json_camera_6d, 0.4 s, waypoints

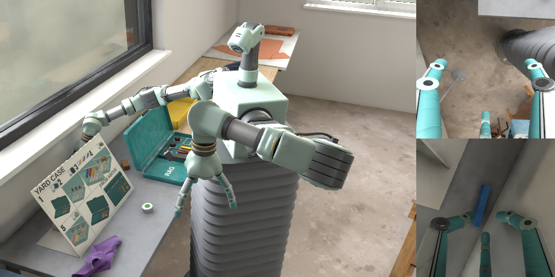R -598 137 1700, -39 87 31, -89 -45 13, 44, tips 0 -30 147, 26 15 147, -26 15 147. L -16 155 966, -4 85 52, -26 -51 82, 142, tips 0 82 147, 71 -41 147, -71 -41 147. Base. Camera 1079, 4 -86 -52
{"right": {"position": [-0.598, 0.137, 1.700], "rotation": [-0.253, 0.220, -0.942, -0.885, -0.446, 0.134], "gripper": 0.044, "thumb": [0.000, -0.030, 0.147], "index": [0.026, 0.015, 0.147], "middle": [-0.026, 0.015, 0.147]}, "left": {"position": [-0.016, 0.155, 0.966], "rotation": [-0.965, 0.104, -0.240, -0.259, -0.508, 0.821], "gripper": 0.142, "thumb": [0.000, 0.082, 0.147], "index": [0.071, -0.041, 0.147], "middle": [-0.071, -0.041, 0.147]}, "base": [0.000, 0.000, 0.000]}

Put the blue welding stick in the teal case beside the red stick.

{"right": {"position": [-0.609, 0.174, 1.716], "rotation": [-0.253, 0.220, -0.942, -0.885, -0.445, 0.134], "gripper": 0.045, "thumb": [0.000, -0.030, 0.147], "index": [0.027, 0.015, 0.147], "middle": [-0.026, 0.015, 0.147]}, "left": {"position": [-0.016, 0.156, 0.966], "rotation": [-0.965, 0.103, -0.241, -0.259, -0.508, 0.822], "gripper": 0.142, "thumb": [0.000, 0.082, 0.147], "index": [0.071, -0.041, 0.147], "middle": [-0.071, -0.041, 0.147]}, "base": [0.000, 0.000, 0.000]}
